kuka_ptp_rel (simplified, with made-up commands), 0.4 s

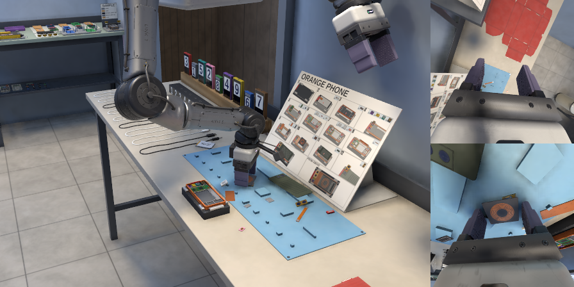R joints 21 24 -86 96 26 -74 50, 228 -58 19, -4 1 -100, 48 -88 -3, 69. L joints 77 -3 -80 73 42 -86 -108, 624 -116 442, 56 0 -83, -1 -100 -1, 63. Torso joints 603. Base. Camera 1060 -900 645, -69 60 -41, 66 75 0

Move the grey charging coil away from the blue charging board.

R: PTP_REL {A1 -0.09, A2 0.03, A3 -0.02, A4 -0.15, A5 -0.06, A6 0.18, A7 -0.04}
R: GRIP(55.8)
